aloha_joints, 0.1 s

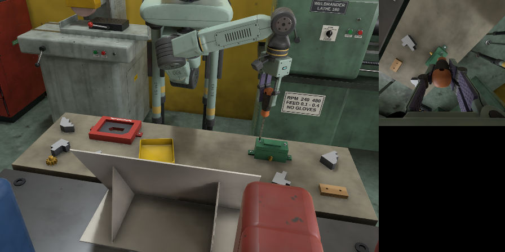R joints 16 123 -71 84 -57 109 140, 609 275 1129, 0 0 -100, -87 -49 0, 31. Torso joints 616. Base. Camera 1521 4 1594, -84 2 -54, 0 100 3
[0.274, 2.143, -1.239, 1.468, -1.000, 1.905, 2.451, 0.26, 0.616, 0.000, 0.000, 0.000]

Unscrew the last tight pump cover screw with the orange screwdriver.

[0.284, 2.153, -1.258, 1.478, -0.988, 1.883, 2.639, 0.18, 0.617, 0.000, 0.000, 0.000]
